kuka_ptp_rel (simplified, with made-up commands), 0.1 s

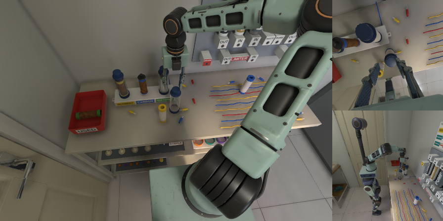R joints 52 54 79 112 -58 69 -129, 472 28 211, 0 0 -100, 0 -100 0, 56. Torso joints 438. Base. Head -8 57. Camera -11 125 741, 54 -7 -84, -13 -99 0

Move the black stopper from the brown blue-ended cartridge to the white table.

PTP_REL {A1 -3.36, A2 -0.12, A3 -0.52, A4 -2.08, A5 0.63, A6 0.66, A7 1.20}
GRIP(37.3)
